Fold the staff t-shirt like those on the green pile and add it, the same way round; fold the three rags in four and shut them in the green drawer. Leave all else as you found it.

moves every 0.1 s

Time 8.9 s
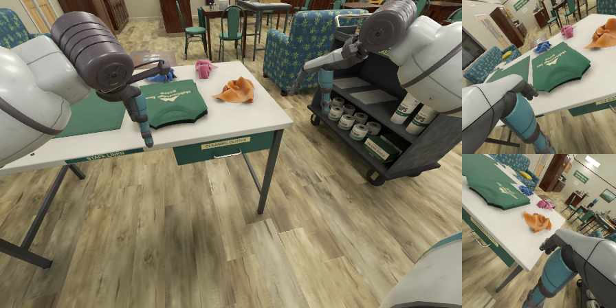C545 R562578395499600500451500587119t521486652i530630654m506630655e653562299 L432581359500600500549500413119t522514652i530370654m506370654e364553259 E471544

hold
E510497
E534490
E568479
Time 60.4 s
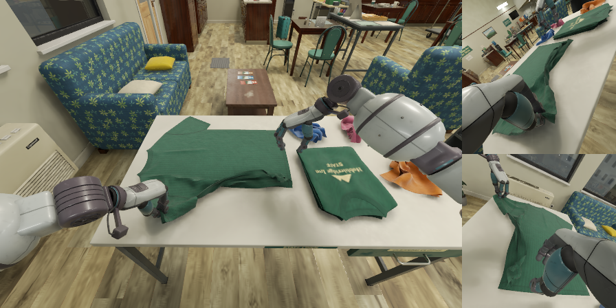C545 R554623383500599486406505534045t522525654i530591654m506591654e633587289 L437643325500600503447503415000t521453654i530435656m506438654e329574237 E500545

L498508492497501500500
L499506494498501500500
L500505496499501500500
L500503498
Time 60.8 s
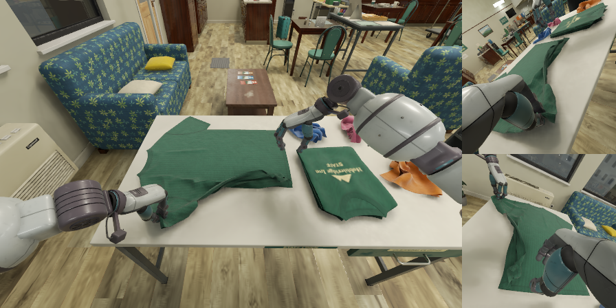C545 R554623383500599486406505534045t522525654i530591654m506591654e633587289 L436645323500600501446500416000t521453654i530435656m506438654e328573236 E500545

hold
hold
hold
L500495505499500500500
L500491510
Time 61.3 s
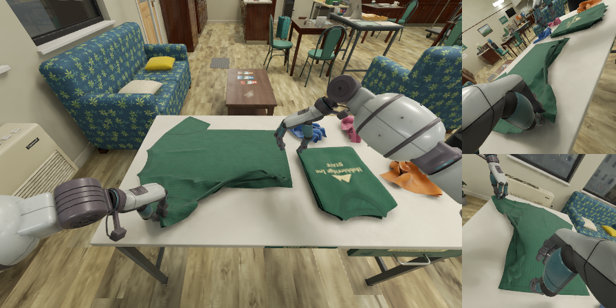C545 R554623383500599486406505534045t522525654i530591655m506591654e633587289 L436644324500600500446500416000t521453654i530435656m506438654e328573237 E500545

L501486516498499500500
L501484521497498500500e505506517
L501483523497498500500e506506519
L502483523498499501500
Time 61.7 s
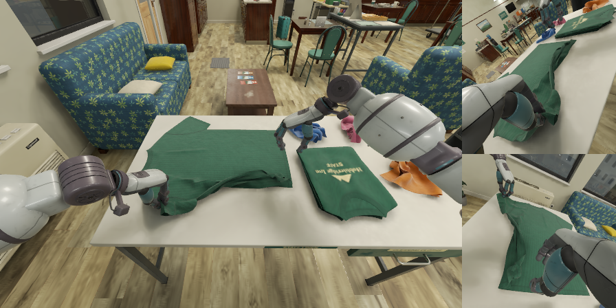C545 R554623383500599486406505534045t522525654i530591654m506591654e633587289 L437637333500600496448497415000t521453654i530435656m506438654e330575243 E500545

L501483524498499501500
L501484524497499500500
L501484524497498500500
L501484524497498500500
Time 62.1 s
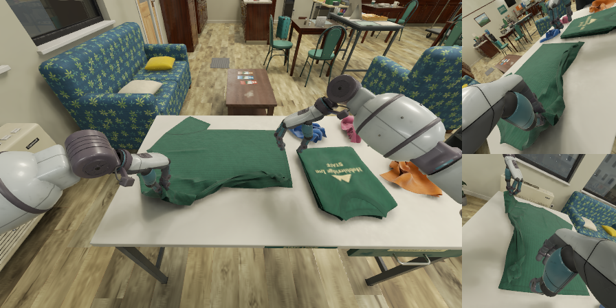C545 R554623383500599486406505534045t522525654i530591655m506591654e633587289 L437630343500600492450493414000t521453654i530435656m506438654e334579252 E500545

L501484524496499500500
L501484525496499501500
L501486526496499501500
L502489527496499500500
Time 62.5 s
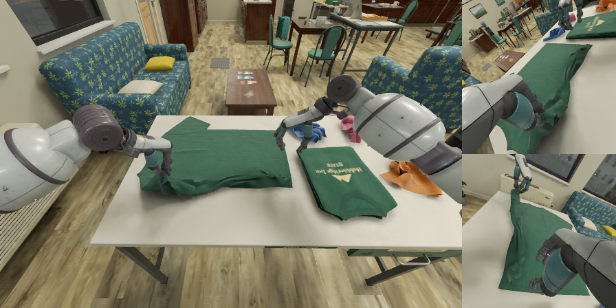C545 R554623383500599486406505534045t522525654i530591655m506591654e633587289 L438624353500599486451487414000t521453654i530435656m506438654e339583262 E500545

L501494528496499500500
L501498528495499501500
L501504528494498501500
L501509528494498501500e518505526
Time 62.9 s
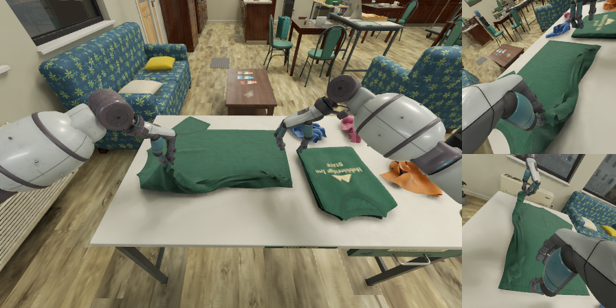C545 R554623383500599486406505534045t522525654i530591655m506591654e633587289 L438624365500597477453480414000t521453654i530435656m506438654e346586274 E500545

L501513527494499501500
L501514526494499501500
L501516524494499500500
L501516524494499500500
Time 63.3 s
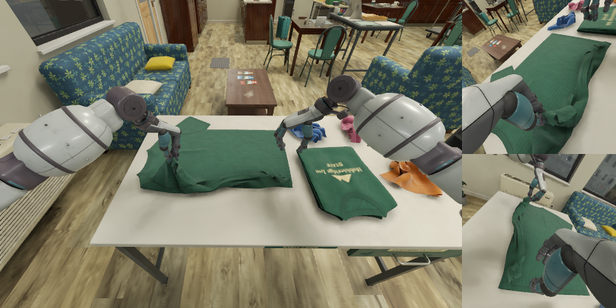C545 R554623383500599486406505534045t522525654i530591655m506591654e633587289 L438631376500595467455471416000t521453654i530435656m506438654e354589283 E500545

L501517524494499501500
L501517524495499501500
L501518523495499501500
L500519521495499501500
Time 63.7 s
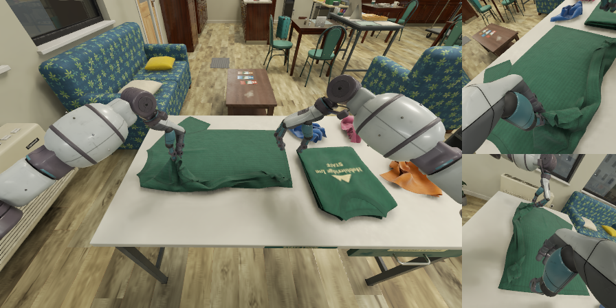C545 R554623383500599486406505534045t522525654i530591655m506591654e633587289 L439638385500591459456463418000t521453654i530435656m506438654e363592292 E500545

L500517519495499501500
L500515516496499501500
L501512512497500500500
L501509508
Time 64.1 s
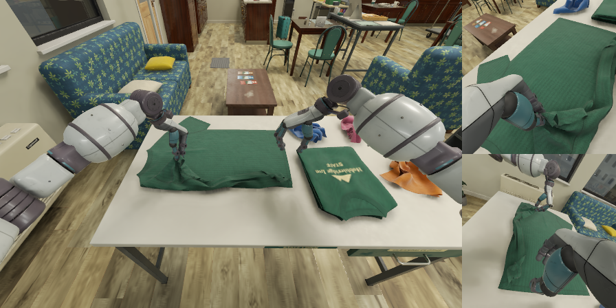C545 R554623383500599486406505534045t522525654i530591655m506591654e633587289 L439644391500588453457457421000t521453654i530435656m506438654e371593298 E500545

L500504504500500500500
hold
hold
hold
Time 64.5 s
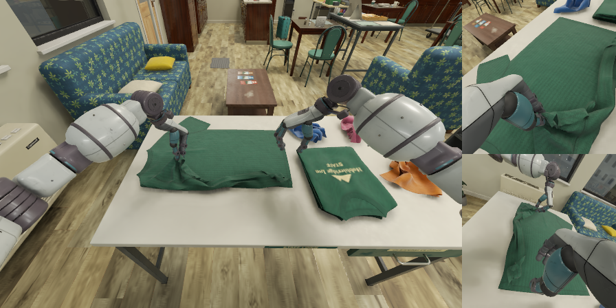C545 R554623383500599486406505534045t522525654i530591654m506591654e633587289 L439645392500588453457458421000t521453654i530435656m506438654e372594299 E500545

L500500501
L499502503
L498504506499500500500
L496506509498500501500
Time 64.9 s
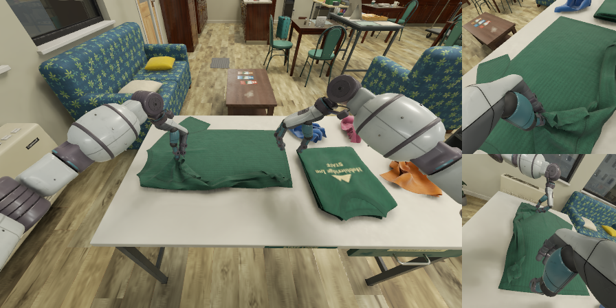C545 R554623383500599486406505534045t522525654i530591654m506591654e633587289 L438646394500588452457457421000t521453654i530435656m506438654e373594300 E500545

L495507511498500501500
L495508512498500500500
L496508511
L496508511499500500500
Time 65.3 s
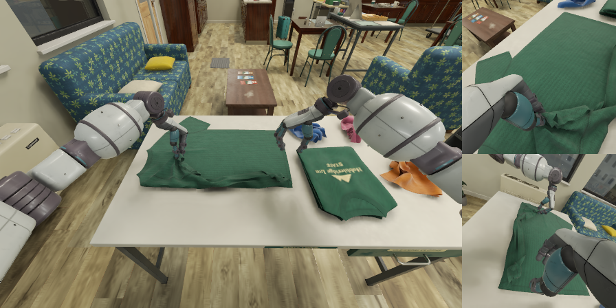C545 R554623383500599486406505534045t522525654i530591654m506591654e633587289 L436649398499586450457454422000t521453654i530436656m506438654e377593303 E500545

L495508512498500501500
L496507511
L497506509499500500500
L498505506
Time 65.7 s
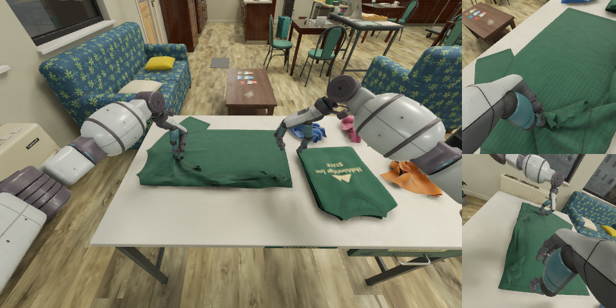C545 R554623383500599486406505534045t522525654i530591654m506591654e633587289 L434652402499585447457452423000t521453654i530436656m506438654e381593307 E500545

L499503505
Le500496503
hold
L499500500
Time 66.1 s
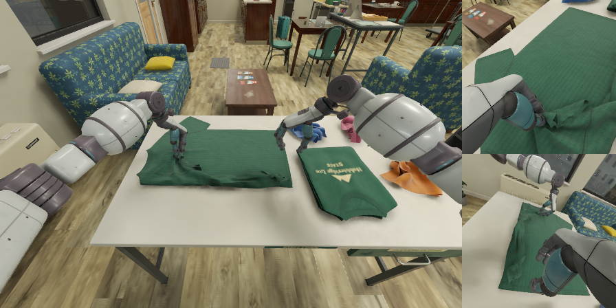C545 R554623383500599486406505534045t522525654i530591654m506591654e633587289 L434652403499585448457452423000t521453654i530436656m506438654e382592308 E500545

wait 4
Lt502485495i499511496m500502498
Lt501495497i499501499m499494500
Lt501508499i500488501m499488500
Lt501514499i500484499m500482501
